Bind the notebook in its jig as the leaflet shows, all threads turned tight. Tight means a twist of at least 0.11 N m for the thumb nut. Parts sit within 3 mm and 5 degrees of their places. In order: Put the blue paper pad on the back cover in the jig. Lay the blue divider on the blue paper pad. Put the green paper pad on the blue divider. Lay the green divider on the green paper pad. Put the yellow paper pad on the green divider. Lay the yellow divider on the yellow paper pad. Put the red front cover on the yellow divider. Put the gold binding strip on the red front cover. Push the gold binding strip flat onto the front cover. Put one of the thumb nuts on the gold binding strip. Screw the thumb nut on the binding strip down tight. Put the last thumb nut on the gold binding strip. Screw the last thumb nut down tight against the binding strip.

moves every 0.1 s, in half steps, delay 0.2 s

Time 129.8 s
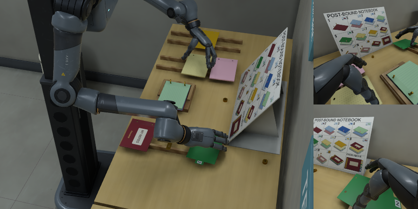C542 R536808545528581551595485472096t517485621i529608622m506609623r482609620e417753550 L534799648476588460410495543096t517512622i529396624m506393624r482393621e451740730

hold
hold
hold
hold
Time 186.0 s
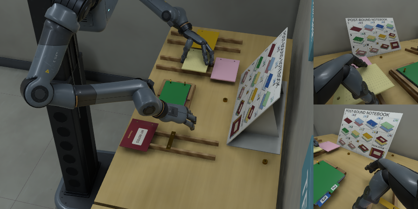C542 R508804568500588548599505491096t517488622i529604624m506606625r482606621e400737531 L534807660494582443406515531096t517512622i528403626m506393624r482395621e444735736

hold
Lt500497501
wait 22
Lm500502501
hold
hold
hold
hold
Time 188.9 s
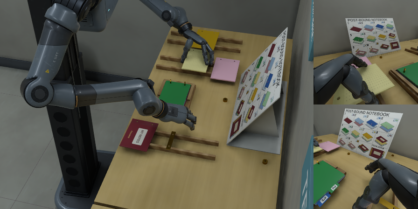C542 R508804568500588547599505491096t517488622i529604624m506606625r482606621e400737531 L534807660494582442406515531096t517513622i528403626m506393625r482395621e444735736

L496490490
L489482478
L477474461
L468470443
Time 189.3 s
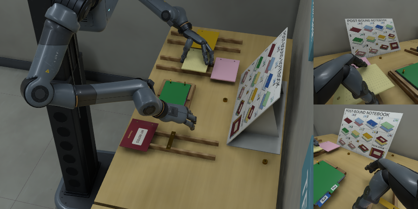C542 R508804568500588547599505491096t517488622i529604624m506606625r482606621e400737531 L533806657494582442406515531096t517513622i528403626m506393625r482395621e442736734

L461476429502500498500
L455486422
L453494418502498500500
L453498418
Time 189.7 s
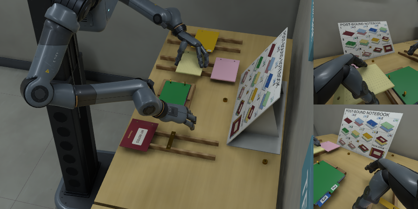C542 R508804568500588547599505491096t517488622i529604624m506606625r482606621e400737531 L526801645495582443406516531096t517513622i528403626m506393625r482395621e433742726

L453498418
L453500418502500500500
L459504425
L468508437
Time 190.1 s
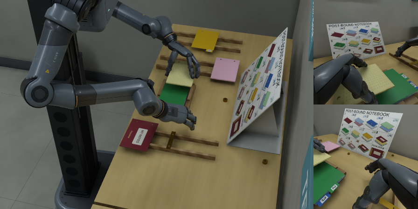C542 R508804568500588547599505491096t517488622i529604624m506606625r482606621e400737531 L514801625495583444406515530096t517513622i528403626m506393625r482395621e419748704

L476512449e489502464
L483514461500498500500e501504484
L489516470e508506496
L493514478500500500500e512506500
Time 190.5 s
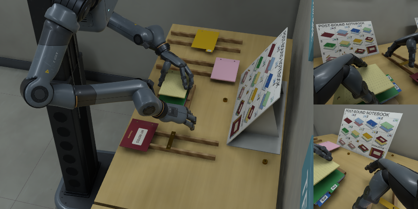C542 R508804568500588548599505491096t517488622i529604624m506606625r482606621e400737531 L508803613495583445406515530096t517513622i528403626m506393625r482395621e415749695

L496508488
hold
hold
L500500500
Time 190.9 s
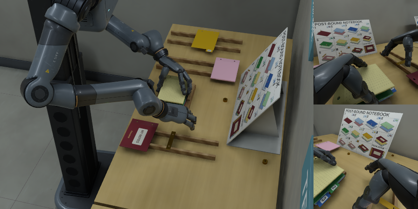C542 R508804568500588547599505491096t517488622i529604624m506606625r482606621e400737531 L507805610495583445406515530096t517513622i528403626m506393625r482395621e417749695

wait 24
L500502502
L500506504e510502514
L500508502e515502517
L500508502e512502512
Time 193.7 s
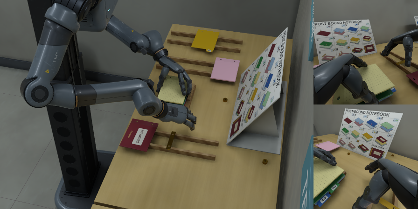C542 R508804568500588548599505491096t517488622i529604624m506606625r482606621e400737531 L507806610495583445406515530096t517513622i528403626m506393625r482395621e417750696

L500510502
L500508500
hold
L500500500
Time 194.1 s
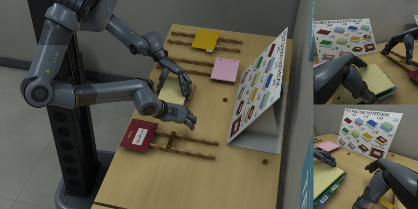C542 R508804568500588547599505491096t517488622i529604624m506606625r482606621e400737531 L507808610495583445406514530096t517513622i528403626m506393625r482395621e419750697

L500500500
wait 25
L502500502
hold
hold
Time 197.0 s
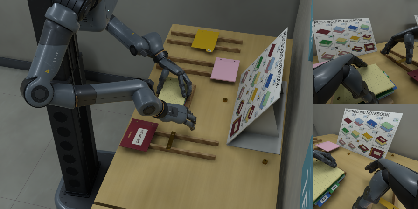C542 R508804568500588548599505491096t517488622i529604624m506606625r482606621e400737531 L507808610495583445406515530096t517513622i528403626m506393625r482395621e419750697

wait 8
L500502500
L500506500
hold
L500502500t500497501i500499500m500501500
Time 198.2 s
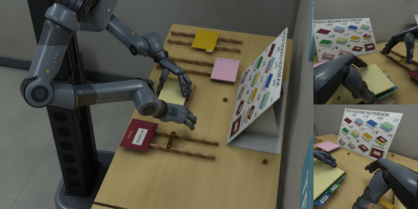C542 R508804568500588548599505491096t517488622i529604624m506606625r482606621e400737531 L508809610495583445406515530096t517513622i528403626m506393625r482395621e419750697

Lt500499500r500501500
Lt500501500m500499500r500499500
Lt500501499i500499500m500498499r500498500
Lt500502499i500498500m500497499r500497500
Lt500503498i500498499m500497498r500497499
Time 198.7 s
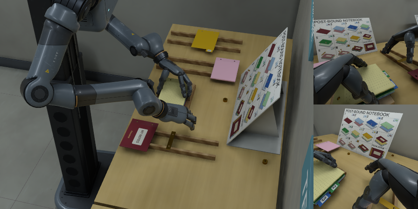C542 R508804568500588548599505491096t517488622i529604624m506606625r482606621e400737531 L508809610496583445406515530096t517514621i528402626m506393625r482394621e419750697

Lt500507497i501489496m500494497r499494496
Lt500508496i502485493m500493495r499492495
hold
Li501493496m500497498
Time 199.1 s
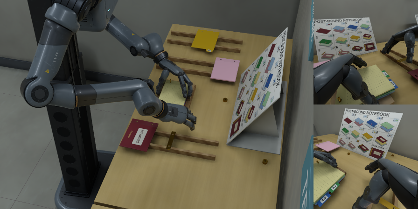C542 R508804568500588548599505491096t517488622i529604624m506606625r482606621e400737531 L508809610496583445406515530096t517517620i529398625m506389623r482391620e419750697

L500498500
L500484500i500498499
L500468504t500498501i500503502m500503502r500503502
L504456512t500495502i499505503m500505503r501505503
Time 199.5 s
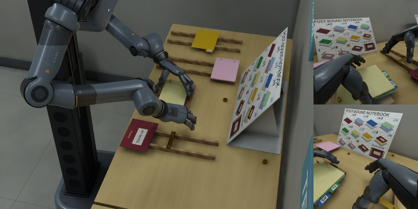C542 R508804568500588548599505491096t517488622i529604624m506606625r482606621e400737531 L508809610495583445406515530096t517523617i530386619m506383619r481384616e419750697

L511452528i499506503m500505503r501505503
L522468557i499505503m500505503r501505503
L533490583t500497502m500504502
L539500595498500500500
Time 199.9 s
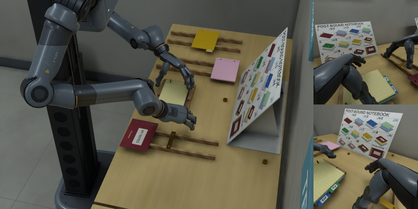C542 R508804568500588548599505491096t517488622i529604624m506606625r482606621e400737531 L509799615496583445406515530096t517519618i529390621m506388622r482389619e420748705

L541502599t500497502i500501500
L541504599498500502500t500497501i500502501m500502501
L541504599498498502500t500499501i500499500m500501500
L539504599m500499500
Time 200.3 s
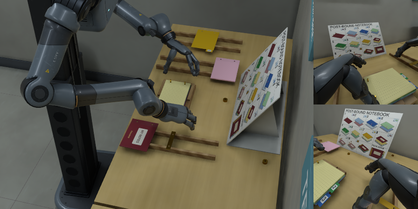C542 R508804568500588548599505491096t517488622i529604624m506606625r482606621e400737531 L518799636495583444406515530096t517516621i529394623m506391624r482391620e429741725

L539506597m500499500
L539506597498500500500t500499500m500499500
L539508597
L539508595
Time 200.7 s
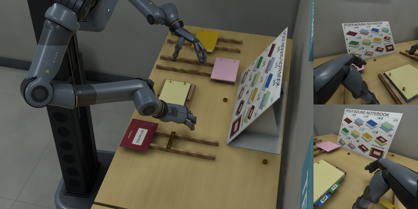C542 R508804568500588548599505491096t517488622i529604624m506606625r482606621e400737531 L527800657495582443405515529096t517515621i529394623m506391624r482392620e442727742

L537508591
L535508585500498500500
L533508581
L531508581
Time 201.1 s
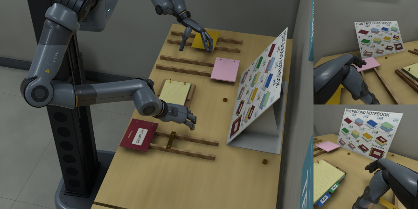C542 R508804568500588547599505491096t517488622i529604624m506606625r482606621e400737532 L536802678496582442405515528096t517514621i529394623m506391624r482392620e460708751

L531508581
L531510577498500502500
L531512573
L524510557
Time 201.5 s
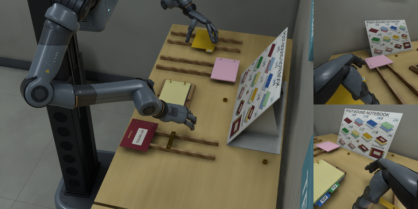C542 R508804568500588547599505491096t517488622i529604624m506606625r482606621e400737532 L543803696496581442405515527096t517514621i529394623m506391624r482392620e471700750

L515508537
L507504518
hold
hold
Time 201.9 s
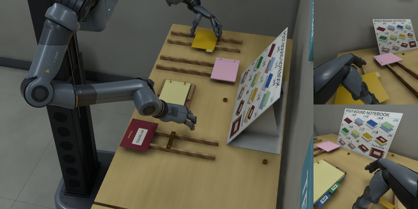C542 R508804568500588547599505491096t517488622i529604624m506606625r482606621e400737532 L547805707496581441405515527096t517514621i529394623m506391624r482392620e474701749

hold
hold
L500500502
hold
hold
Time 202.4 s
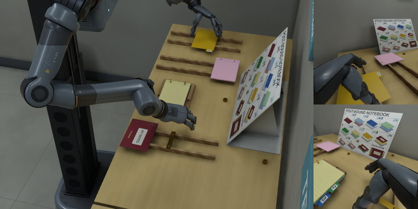C542 R508804568500588547599505491096t517488622i529604624m506606625r482606621e400737531 L547805707496581442405515527096t517514621i529394623m506391624r482392620e474701749

hold
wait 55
L500510502500502498500t500502499i500497498m500499499r500498499
L498520504502504498500
L498526504r500499499
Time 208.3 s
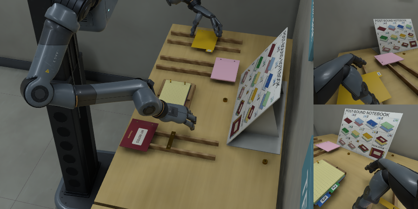C542 R508804568500588548599505491096t517488622i529604624m506606625r482606621e400737531 L548805708496581442405515527096t517514621i529394623m506391624r482392620e475702749

L500524504500502500500
L500524500500502500500
L500522500
L500520500
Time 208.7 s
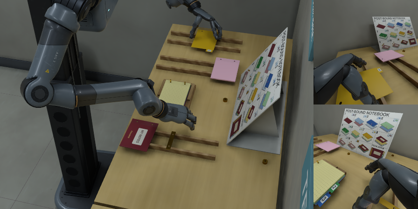C542 R508804568500588547599505491096t517488622i529604624m506606625r482606621e400737531 L547810708495581442406515529096t517516620i529395624m506390623r482390619e476706747

L500516500
L500510500
L500504500
hold
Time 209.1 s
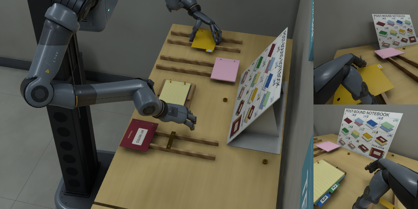C542 R508804568500588547599505491096t517488622i529604624m506606625r482606621e400737531 L547814709495581442406515530096t517516620i529395624m506390623r482390619e476710746

hold
Lt500498501i500503501m500503501r500502501
Lt500493503i499505501m500505501r500504502
Lt500496502
Lt500496502m500503501r500504501
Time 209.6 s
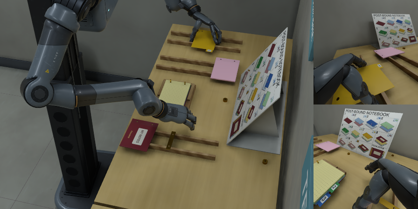C542 R508804568500588548599505491096t517488622i529604624m506606625r482606621e400737531 L547815708495582442406515530096t517514621i529399625m506393624r482391620e476710746

Lt500499500i500497499m500503501r501507500
Lt500498501r501508500
Lr500499500
Lt499496501m500504501r500500501
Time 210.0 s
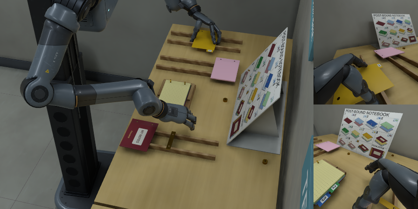C542 R508804568500588548599505491096t517488622i529604624m506606625r482606621e400737531 L547815708495582442406515530096t518515621i528404626m506393624r482396621e477710746

hold
Lm500503500r500499500
L500500500
L500494500
L500486500
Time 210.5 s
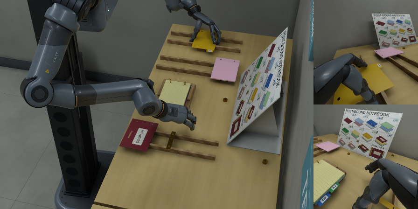C542 R508804568500588548599505491096t517488622i529604624m506606625r482606621e400737531 L547815708495582442406515530096t518515620i528403626m506393624r482395621e477710746

L500480500
L500476500m500502501r500501500
L500476500
L500478500
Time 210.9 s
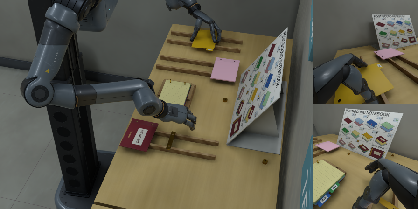C542 R508804568500588547599505491096t517488622i529604624m506606625r482606621e400737531 L547812709495582442406515530096t517513621i528403626m506394624r482394621e476708747

L500486500m500501500r500501500
Lt500514494r500503500
Lt500510495m500504500r500504500
Lt500504499
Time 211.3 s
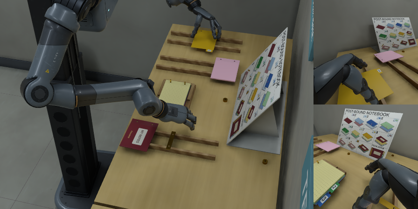C542 R508804568500588548599505491096t517488622i529604624m506606625r482606621e400737531 L547808709495582442406515530096t517511622i528403626m506396625r482395621e475704748

L500500498t500497501
hold
hold
Lt500504499i501495499
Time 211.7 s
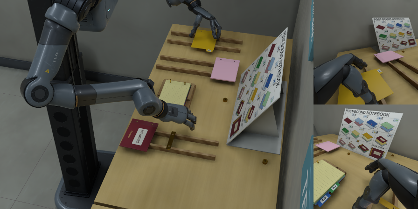C542 R508804568500588547599505491096t517488622i529604624m506606625r482606621e400737531 L547808709495582442406515530096t517519619i528403626m506399625r483399621e475704748

Lt500510495i500497499
Lt500511495
Lt500500499
Lt500492504
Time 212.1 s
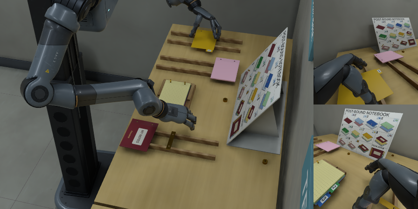C542 R508804568500588547599505491096t517488622i529604624m506606625r482606621e400737531 L547808708495582442406515530096t517521618i528400625m506399625r483399621e475704748

hold
hold
hold
Lt500502499i500499500m500499500
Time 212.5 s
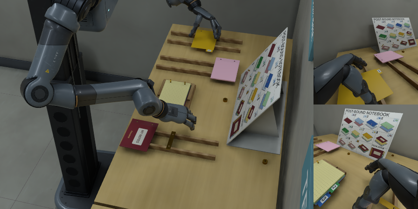C542 R508804568500588548599505491096t517488622i529604624m506606625r482606621e400737531 L547808708495582442406515530096t517520619i528400625m506399625r483399621e475704748

Lt500509495i500501500m500501500
L500498500t500509496i501492497m500491498r499491499
L500494500t500499499
L500490502t500493503i501492497
L500490502
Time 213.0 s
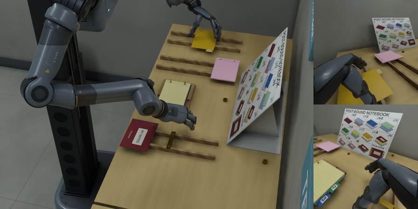C542 R508804568500588547599505491096t517488622i529604624m506606625r482606621e400737531 L547807708495582442406515530096t517525616i529396624m506395624r482394620e475704748

L500492500t500496502m500499500
Lt500499500
L500498500t500499500
hold
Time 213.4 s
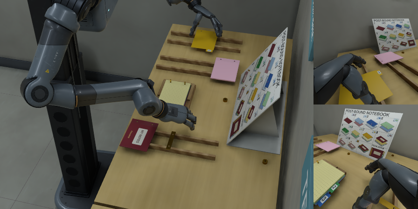C542 R508804568500588548599505491096t517488622i529604624m506606625r482606621e400737531 L547806709495582442406515530096t517517620i529391622m506390623r482390620e475702749

hold
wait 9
L498510500500498500500
L498520500500496500500
L498524500500496500500
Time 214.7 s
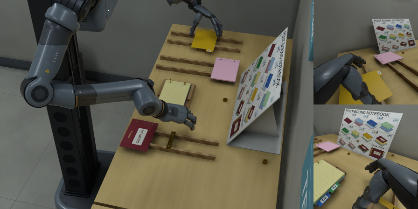C542 R508804568500588548599505491096t517488622i529604624m506606625r482606621e400737531 L547806709495582442406515529096t517516620i529391622m506390623r482390620e475703749

L498522500
L498522500
L500522500
L500520498
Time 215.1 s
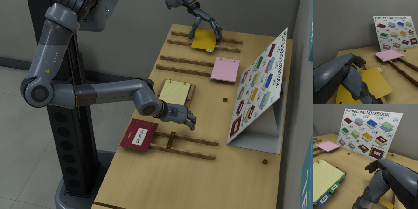C542 R508804568500588547599505491096t517488622i529604624m506606625r482606621e400737531 L547811709496581442405515527096t517516620i529391622m506390623r482390620e475707747

L500516498
hold
L500502502
Lt500498501i500503501m500503501r500503501
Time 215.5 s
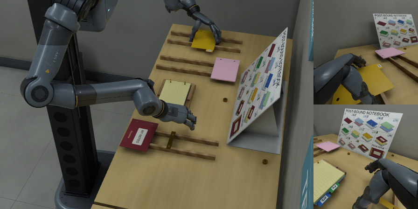C542 R508804568500588547599505491096t517488622i529604624m506606625r482606621e400737531 L547815708496581442405515528096t517516620i529391622m506390623r482390620e475710746

Lt500493503i499505502m500505501r501505501
Lt500496502m500505501
Lt500496502
Lt500502499m500498500r501506501
Li500504501
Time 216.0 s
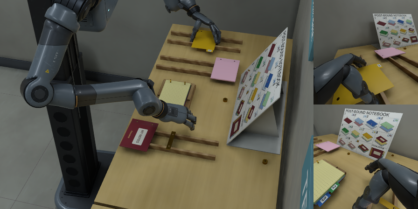C542 R508804568500588548599505491096t517488622i529604624m506606625r482606621e400737531 L547815708496582442405515528096t517513622i529395624m506393624r482394620e475710746

Lt500496502i500505502m500504501
Lr500502501
Lt499494502i500504501m500505501
Li500503500
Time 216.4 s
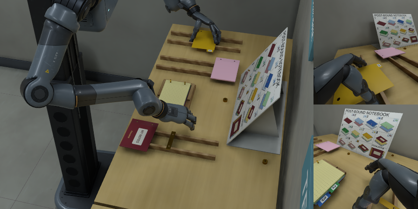C542 R508804568500588548599505491096t517488622i529604624m506606625r482606621e400737531 L547815708496582442405515528096t518515621i529398625m506392624r482397621e475710746

Lr500501500
hold
hold
L500494502
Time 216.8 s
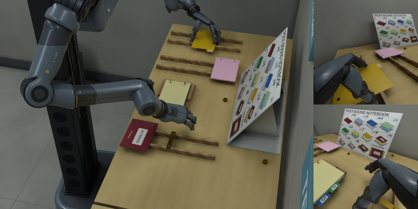C542 R508804568500588548599505491096t517488622i529604624m506606625r482606621e400737531 L547815708496582442405515528096t517513622i528403625m506394624r482396621e475710746

L500486502
L500478500t500497501r500503501
L500476498
L500476498
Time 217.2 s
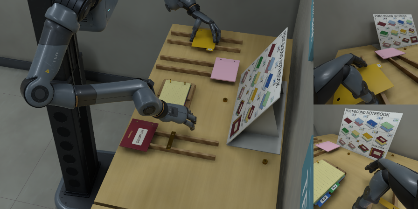C542 R508804568500588548599505491096t517488622i529604624m506606625r482606621e400737531 L547813709496582442405515528096t517513622i528403625m506394624r482396621e475709747

L500478498
L500486500t500495501r500501500
hold
hold
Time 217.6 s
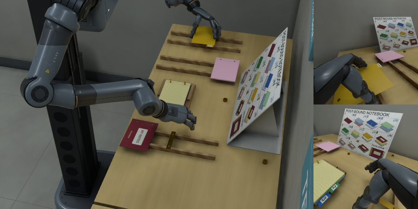C542 R508804568500588548599505491096t517488622i529604624m506606625r482606621e400737531 L547808709496582442405515527096t517513622i528403625m506394625r482398621e474704749

hold
hold
Lt500498501
hold
hold
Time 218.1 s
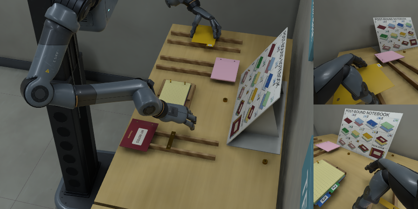C542 R508804568500588547599505491096t517488622i529604624m506606625r482606621e400737531 L547808709496582442405515527096t517512622i528403625m506394625r482398621e474704749

Lt500496501
hold
hold
hold
hold
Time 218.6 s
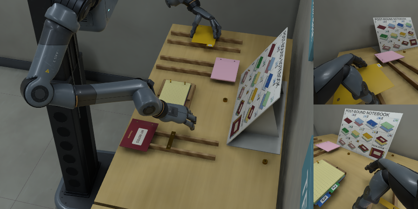C542 R508804568500588547599505491096t517488622i529604624m506606625r482606621e400737531 L547808709496582442405515527096t518512622i528403625m506394625r482398621e474704749

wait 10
Lt500497501
hold
hold
hold
hold
hold
hold
hold
hold
hold
L496492486
L489486470
L480478453
L472472435
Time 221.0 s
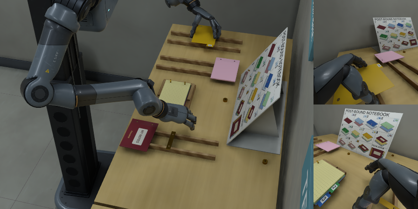C542 R508804568500588547599505491096t517488622i529604624m506606625r482606621e400737531 L546807706496581442405515527096t518513622i528403625m506394625r482398621e473702749

L467474423
L467482415502500500500
L465492409
L461496405
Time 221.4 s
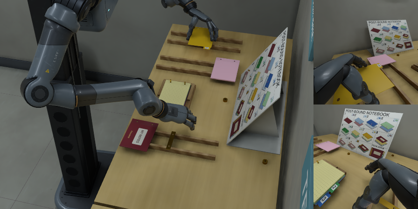C542 R508804568500588548599505491096t517488622i529604624m506606625r482606621e400737531 L540802692496582443405515527096t518513622i528403625m506394625r482398621e466702751

L461498405502502498500
L463496409
L463496411
L463498407502500500500
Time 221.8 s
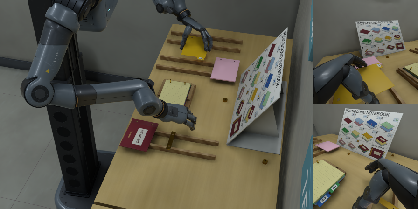C542 R508804568500588547599505491096t517488622i529604624m506606625r482606621e400737531 L533801673496582443405515529096t518513622i528403625m506394625r482398621e451716748

L465500405
L465498405502500498500
L463498403502502498500
L461498403
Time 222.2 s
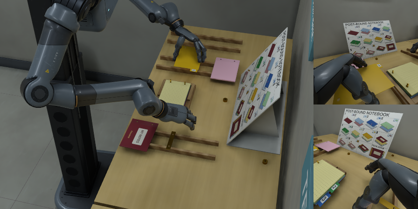C542 R508804568500588547599505491096t517488622i529604624m506606625r482606621e400737531 L523801650496583445405515529096t518513622i528403625m506394625r482398621e430738729

L461498403502502500500
L461500407
L467504415
L471508425
